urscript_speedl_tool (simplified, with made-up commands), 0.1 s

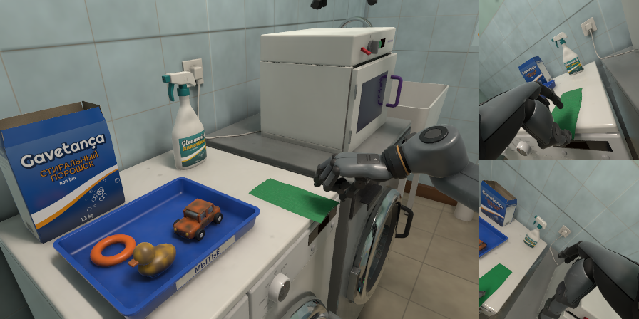R 219 -21 724, 0 100 0, -77 0 63, 96, tips 17 -13 122, 29 106 123, 6 107 125, -18 107 121. L 189 357 583, -34 90 28, 91 39 -16, 28, tips 17 -16 124, 26 -77 125, 6 -44 75, -13 -40 66. Camera 396, -2 43 90, 100 4 0

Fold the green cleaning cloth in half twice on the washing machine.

right: speedl(in_tool([0.000, 0.000, 0.000, 0.00, 0.00, 0.00]), a=5)
right: rq_move(0)
right: set_thumb([0.000, 0.000, 0.000])
right: set_index([0.000, 0.000, 0.000])
right: set_middle([0.000, 0.000, 0.000])
right: set_ring([0.000, 0.000, 0.000])
left: speedl(in_tool([-0.024, 0.055, 0.082, 0.15, 0.04, -0.07]), a=5)
left: rq_move(182)
left: set_thumb([0.000, 0.000, 0.000])
left: set_index([0.000, 0.000, 0.000])
left: set_middle([0.000, 0.000, 0.000])
left: set_ring([0.000, 0.000, 0.000])
